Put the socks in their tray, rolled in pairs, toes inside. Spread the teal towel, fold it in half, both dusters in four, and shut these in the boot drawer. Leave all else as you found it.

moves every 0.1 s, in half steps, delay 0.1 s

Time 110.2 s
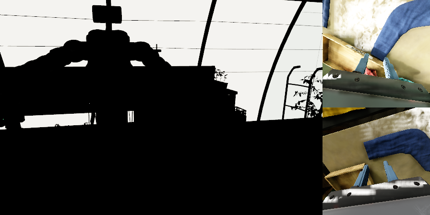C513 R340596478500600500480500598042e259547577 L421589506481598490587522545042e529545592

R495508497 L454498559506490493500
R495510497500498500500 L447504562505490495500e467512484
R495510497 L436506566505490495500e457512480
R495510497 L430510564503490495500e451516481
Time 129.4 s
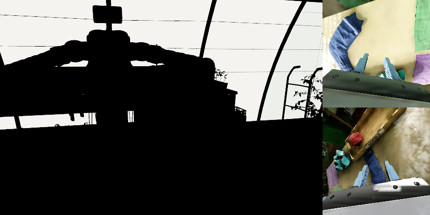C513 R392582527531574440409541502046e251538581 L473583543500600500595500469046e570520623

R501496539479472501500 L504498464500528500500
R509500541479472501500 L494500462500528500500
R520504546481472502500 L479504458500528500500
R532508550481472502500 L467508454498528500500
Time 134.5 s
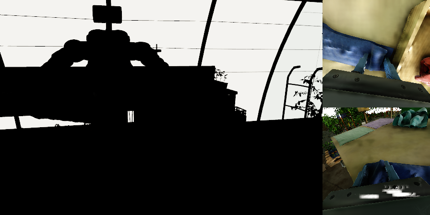C513 R450620568585538464462496407040e282571576 L424622497499600504522504403042e513537581

R498502498500500502494 L500500508502500500495
R499502496498500502500 L500500510502500500500
R499502496498500502495 L500500510502500500494
R497502495 L500500510
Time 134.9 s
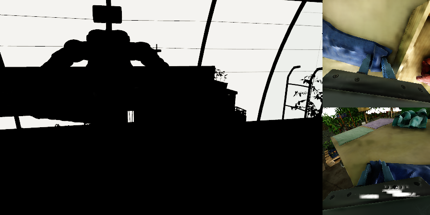C513 R450620567585537463463495407025e281571576 L424622498499600505522505403025e513537581

R497502495500500502495 L500500510504500501496
R497502495499500504500 L500500510
R498502498497498503495 L500502508504500501494
R499502496 L500500508
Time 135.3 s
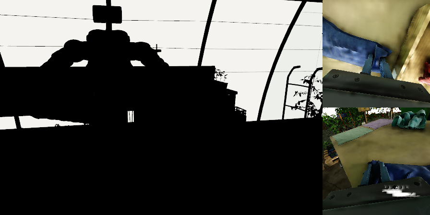C513 R449620566585538463463494407020e281570576 L423622499498600506522507403021e514537581

R499502496497500503492 L500500510504500501492
R497502495495500503492 L499502512506500501492
R497504497495498503500 L500500510506500501500
R498504498 L500500508
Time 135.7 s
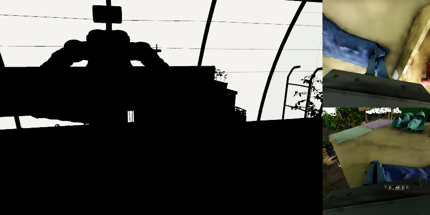C513 R449620565585537463464491407007e281569575 L423622500498600509522509403008e513538581

L501500506502500500500
hold
hold
R500494500 L501492504498502500500
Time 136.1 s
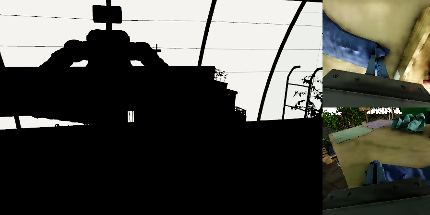C513 R448620564585537463465489407007e280568575 L423622501498599511522511403008e513538581

R500486498502502500500 L501484504496502499500
R500478498504502499500 L503478505494502499500
R500472500 L503472507494504499500
R500470500502500498500 L502470511494504499500
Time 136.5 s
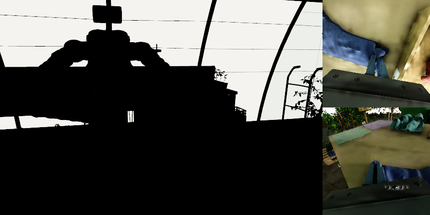C513 R448617563585538463464492407006e280567574 L423619502499600508520508402008e515537581

R498470498503502497500 L502468511494504499500
R497468493501502494500 L504466511496508501500
R494466490500500492500 L503462513496512501500
R490464488500500490500 L504460517496514499500e509480498
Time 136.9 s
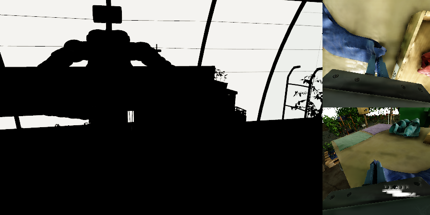C513 R447610562586535463463494407006e277564574 L423612504499600504514504401007e519533582

R489460485501500488500 L505458522498516500500e511476498
R490460481501500488500 L507456522498516500500
R490458479499500487500 L509456525496516499500
R494458480499500487500 L510456527496516499500
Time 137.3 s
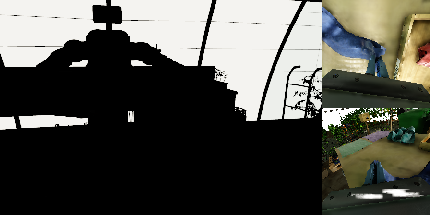C513 R445602557589527463462498407006e272564577 L424603508500600501503501400007e524527583

R498458481499500487500 L512454527498516502500
R502456480498500489500 L512456527500516502500
R507458479496500489500 L514460528500516500500
R509458479494500488500 L516458530500518500500
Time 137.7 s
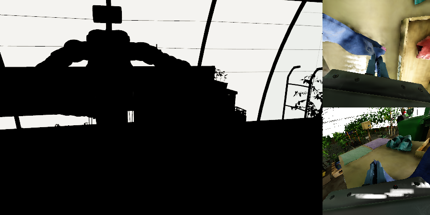C513 R445593553591519463463500407006e271565579 L427595513500600500491500400007e530523585

R507458479494500488500 L520458531500518500500
R507458479494500488500 L524458532500518500500e526476512
R509458477494498488500 L523460534500518500500
R510458476494498488500 L527458537500518500500
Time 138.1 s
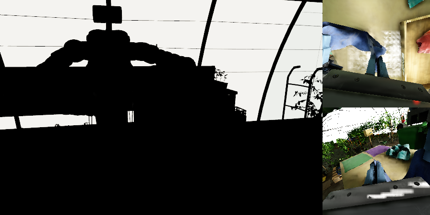C513 R446585548592510463463499407006e271567581 L431586520500600500478500403007e537517589

R512458476496500489500 L527458537500518500500
R512456474497500487500 L530458538500518500500
R512458476499500485500 L529462537502518500500
R507474485522500483500 L521474525
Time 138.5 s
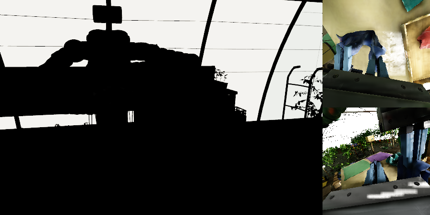C513 R448576542593501464464501407006e273572583 L437578527500600500465500406007e544513594

R505488497550500478500 L506488510500504500500
R502496500563500475500 L500494502
R500498502568500472500 L500494502
R499498504565500474500 L502494502
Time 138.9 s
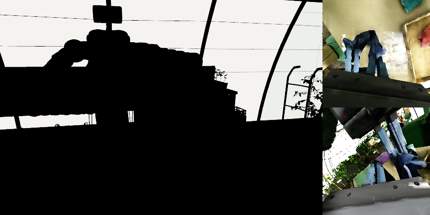C513 R449575541593500464467538414006e274576586 L438577528500600500463500407007e545512594

R501498504565502474500 L502494502
R502496502563502475500 L501492504
R502498502565500474500
R502498502565500474500 L502494502
